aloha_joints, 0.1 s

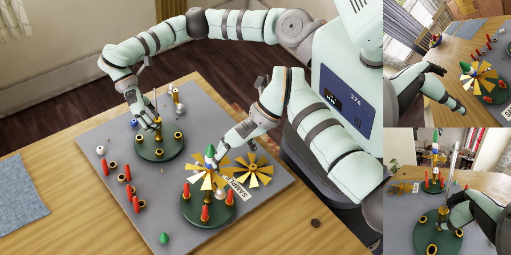R joints 57 67 -35 74 157 -105 -1, 514 -294 113, -49 29 -82, 50 86 0, 32, tips 12 17 105, 20 61 105, 5 62 105. L joints 118 48 -70 118 115 -117 134, 465 15 274, 0 0 -100, -100 0 0, 81, tips 13 10 103, 18 -89 104, 3 -90 105. Torso joints 160. Camera 827 469 1049, -32 -56 -76, -87 49 0
[2.051, 0.835, -1.217, 2.053, 2.007, -2.037, 2.337, 1.00, 0.013, 0.010, 0.103, 0.018, -0.089, 0.104, 0.003, -0.090, 0.105, 0.998, 1.168, -0.606, 1.295, 2.734, -1.834, -0.011, 0.40, 0.012, 0.017, 0.105, 0.020, 0.061, 0.105, 0.005, 0.062, 0.105, 0.160]

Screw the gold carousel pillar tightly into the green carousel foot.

[2.053, 0.835, -1.218, 2.054, 2.009, -2.037, 2.339, 1.00, 0.013, 0.010, 0.103, 0.018, -0.089, 0.104, 0.003, -0.090, 0.105, 1.031, 1.139, -0.619, 1.257, 2.726, -1.847, -0.004, 0.39, 0.013, 0.017, 0.104, 0.020, 0.061, 0.105, 0.005, 0.061, 0.105, 0.160]
